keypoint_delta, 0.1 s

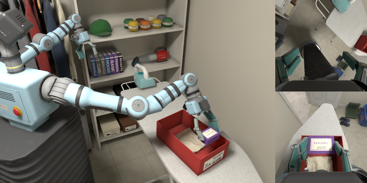R 274 592 640, 33 79 -52, -84 0 -54, 75. L -318 474 1230, 28 94 -21, 80 -35 -48, 120. Camera 1624, -1 52 86, 100 3 0

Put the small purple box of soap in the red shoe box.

R499505500497501497505501502 L500500500
